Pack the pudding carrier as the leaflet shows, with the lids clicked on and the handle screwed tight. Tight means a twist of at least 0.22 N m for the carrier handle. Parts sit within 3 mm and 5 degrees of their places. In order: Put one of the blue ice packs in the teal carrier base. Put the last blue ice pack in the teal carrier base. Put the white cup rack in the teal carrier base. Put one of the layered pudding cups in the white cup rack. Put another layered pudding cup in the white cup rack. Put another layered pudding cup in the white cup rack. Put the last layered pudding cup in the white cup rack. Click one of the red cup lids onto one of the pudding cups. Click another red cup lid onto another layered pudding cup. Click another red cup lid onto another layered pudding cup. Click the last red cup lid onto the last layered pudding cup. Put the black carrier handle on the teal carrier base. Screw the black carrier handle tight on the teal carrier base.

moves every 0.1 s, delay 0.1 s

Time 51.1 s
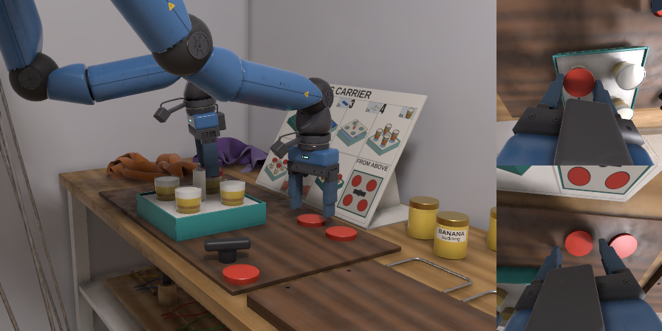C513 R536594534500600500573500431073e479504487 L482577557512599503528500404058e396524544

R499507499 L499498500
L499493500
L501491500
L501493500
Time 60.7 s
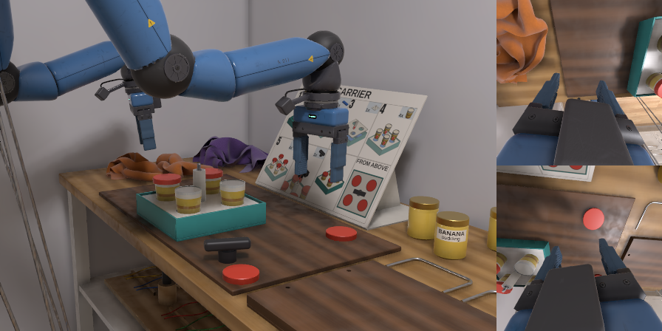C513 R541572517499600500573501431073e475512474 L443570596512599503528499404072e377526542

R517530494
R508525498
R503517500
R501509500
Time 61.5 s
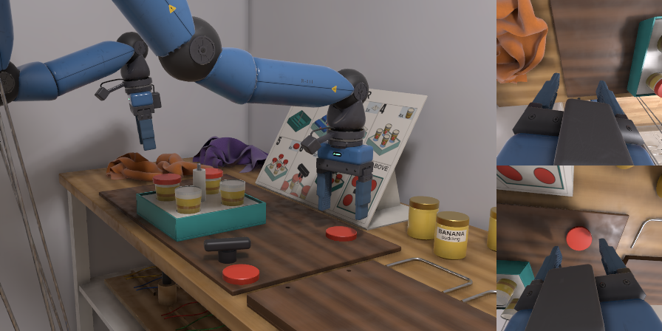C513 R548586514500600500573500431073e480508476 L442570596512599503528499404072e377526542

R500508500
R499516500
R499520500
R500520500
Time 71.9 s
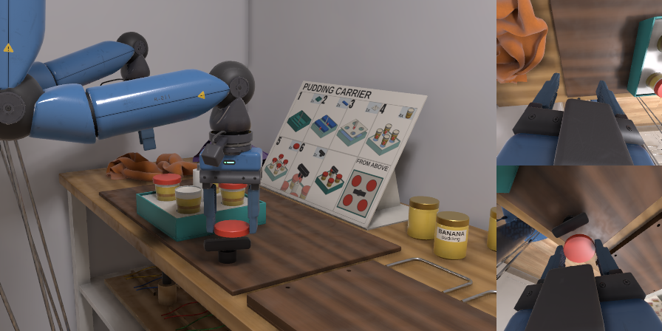C513 R494578480501600499599499490058e423525443 L442570596512599503528500404072e377526542

R479487549
R478491549
R477493549
R478496549
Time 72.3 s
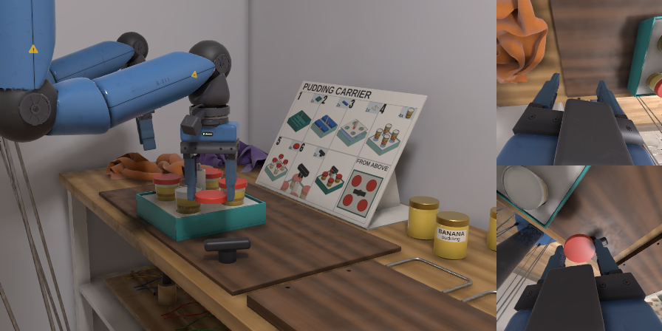C513 R484573501501600499599499490058e430526445 L443570596512599503528500404072e377526542

R479498546
R483499538
R487499528
R492500519
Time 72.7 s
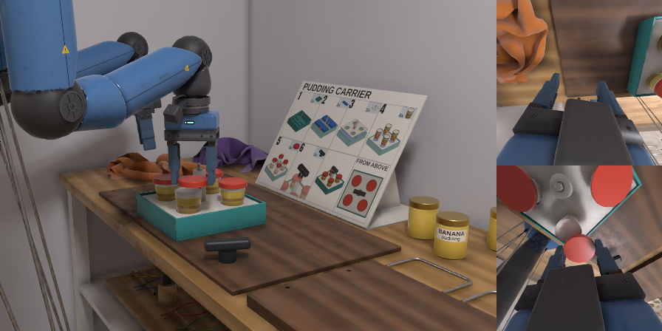C513 R476572519500600499599499490058e435526453 L442570596512599503528500404072e377526542

R495500511
hold
hold
R500500500
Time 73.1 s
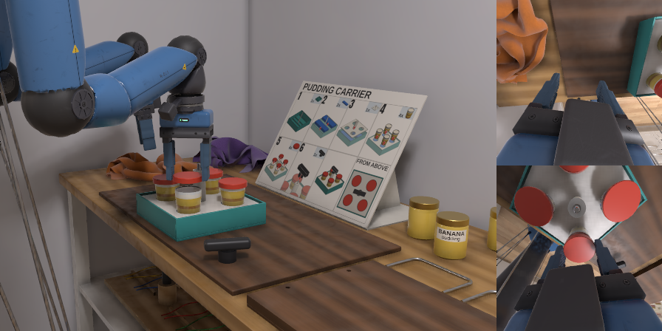C513 R474572523500600500599500490058e436526454 L442570596512599503528499404072e377526542

hold
R500501500
R500507500
R500513500500501500500
R500513500
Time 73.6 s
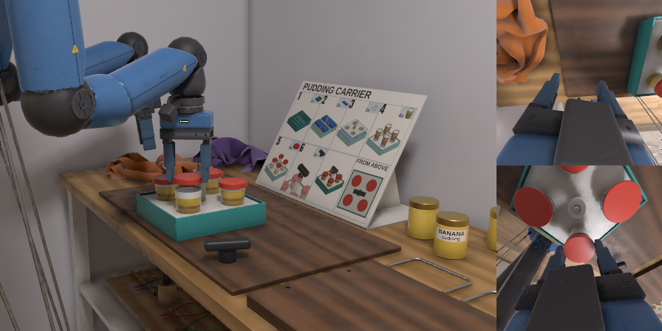C513 R474573523500600500599500490058e436526454 L442570596512599503528499404072e377526542

R500511500
R500509500
R500505500
R500498500
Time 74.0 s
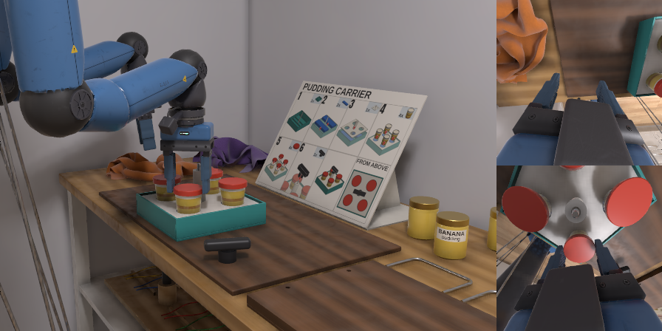C513 R474578523500600500599500489058e436526454 L442570596512599503528500404072e377526542

R500492500
R500491500
R500494500
R500497500
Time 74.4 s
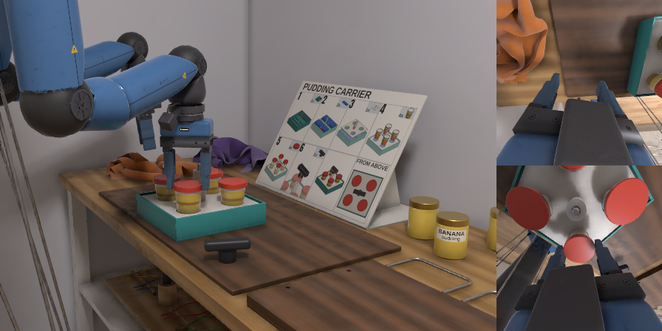C513 R474576523500600500599500489058e436526454 L443570596512599503528499404072e377526542

hold
hold
hold
R500504500
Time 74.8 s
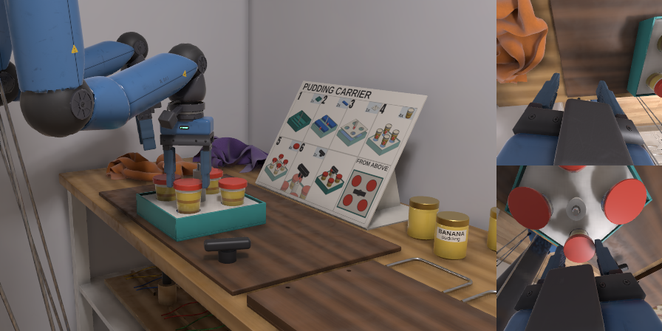C513 R474575523500600500599500489058e436526454 L442570596512599503528499404072e377526542

R499508500
R499507499
R500504500500500500515
R500501500500500500514
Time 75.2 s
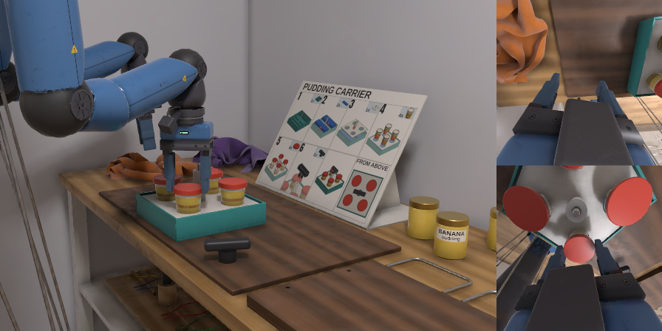C513 R474578523500600500599500489058e435526454 L443570596512599503528499404072e377526542

hold
hold
hold
hold
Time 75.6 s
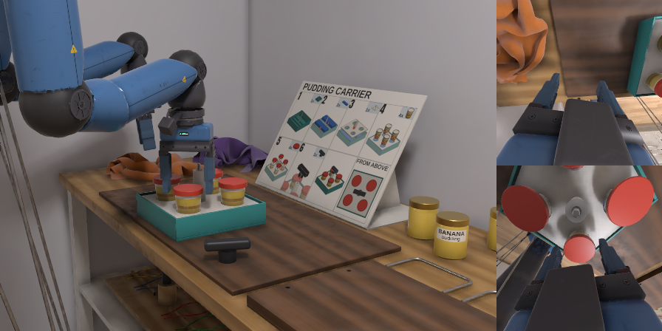C513 R474578523500600500599500489072e435526454 L442570596512599503528499404072e377526542

hold
hold
R501492497500499500500
R504485492500498500522
R510484480500495500500
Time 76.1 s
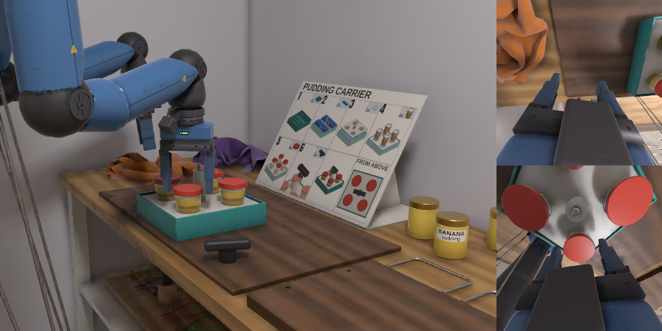C513 R474576522500600500600500490072e435526453 L442570596512599503528499404072e377526542

R516487468500493500500
R520493460500491500500
R521498457500490500500
R522501457500490500500
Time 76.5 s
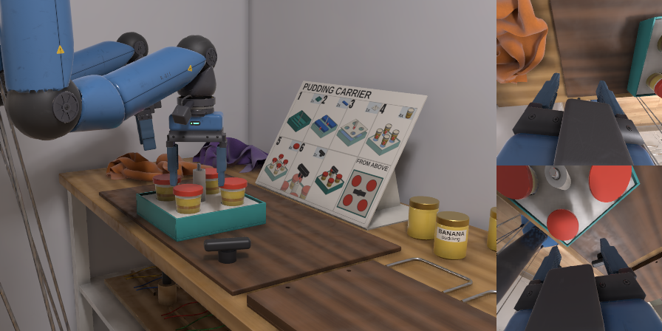C513 R482571508500600500600500502092e431526446 L442570596512599503528499404072e377526542

R522503458499490500500
R520507461499491499500
R517511466499492499500
R512514475499495500500
